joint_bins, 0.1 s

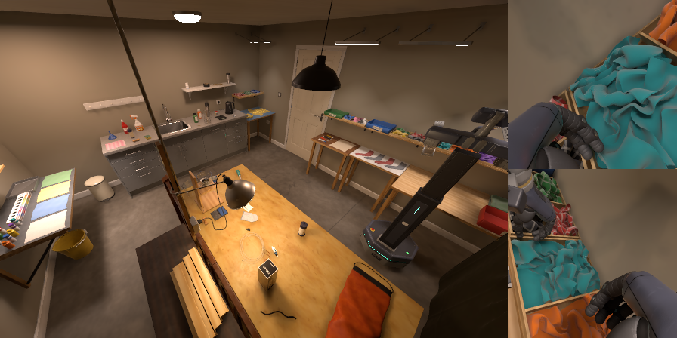R joints 7 86 -39 67 57 -96 2, 592 -11 598, 0 0 -100, 74 67 0, 40, tips 15 19 124, 21 75 125, 4 74 125, -12 75 122, -27 77 109. L joints -2 54 14 81 -5 -97 -13, 624 250 447, 0 -1 -100, -100 0 0, 24, tips 15 -27 124, 24 -66 125, 6 -66 126, -10 -40 66, -22 -39 59. Torso joints 791. Base. Camera -1968 130 1327, 49 63 -60, 79 -62 0

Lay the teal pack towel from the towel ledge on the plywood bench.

128 128 128 128 128 128 128 107 128 128 128 128 128 128 128 128 128 128 128 128 128 128 128 128 128 128 128 128 128 128 64 128 128 128 128 128 128 128 128 128 128 128 128 128 128 128 128 128 128 128
